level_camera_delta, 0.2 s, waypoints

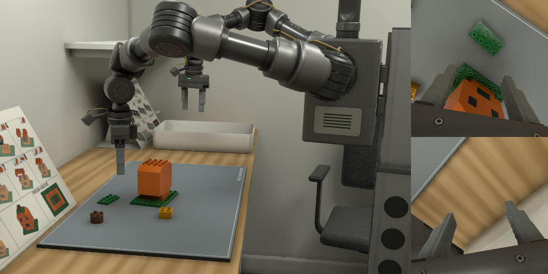R -39 266 1819, 0 100 0, -78 0 62, 67. L -220 355 1308, 1 100 0, -16 0 99, 61. Base. Camera 1242, 0 20 98, 100 -2 0

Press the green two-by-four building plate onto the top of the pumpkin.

R500500500 L478536500500536501500 B500500500
